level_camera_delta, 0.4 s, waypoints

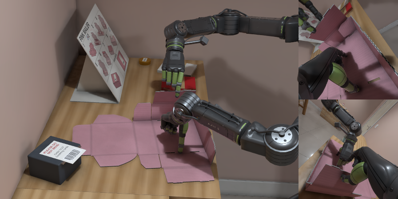R 114 730 1399, -2 96 -27, -6 -27 -96, 31, tips 15 16 124, 15 79 125, 6 43 74, -10 40 66, -21 39 60. L 111 858 1292, -8 100 0, 18 1 -98, 71, tips 16 13 122, 15 -102 125, 6 -44 75, -10 -40 66, -22 -39 60. Base. Camera 872, 1 48 88, 100 -3 0

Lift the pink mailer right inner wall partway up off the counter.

R500467495511500500499t500500500i500501500m500500500r500500500l500500500 L502514497499500499486t501495501i501507501m500500500r500500500l500500500 B500500500
